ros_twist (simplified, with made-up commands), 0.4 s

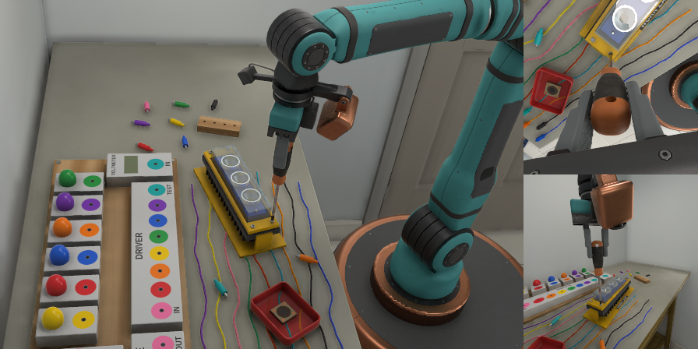R 539 192 228, 0 0 -100, -38 -92 0, 32. Camera 772 1084 971, -17 -74 -65, -99 13 10

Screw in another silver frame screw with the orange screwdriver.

twist: {linear: {x: 0.000, y: 0.003, z: 0.000}, angular: {x: 0.00, y: 0.00, z: -1.97}}
gripper: {position: 0.023}
